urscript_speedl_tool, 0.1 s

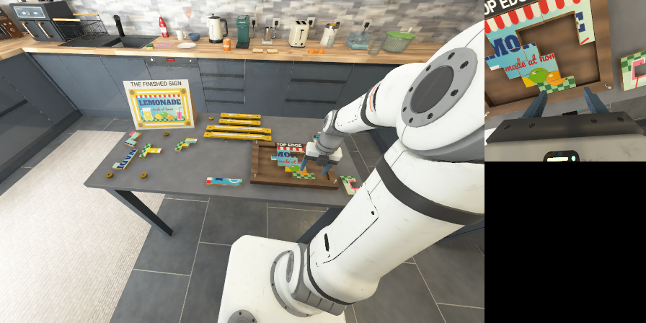R 282 516 385, 0 100 0, 97 0 -26, 71. Base. Head 9 50. Camera 594, 0 77 64, 100 0 0

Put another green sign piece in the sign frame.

speedl(in_tool([0.035, 0.102, -0.011, 0.01, 0.01, 2.01]), a=5)
rq_move(150)
set_base([0.000, 0.000, 0.00])
set_head([0.00, 0.00])
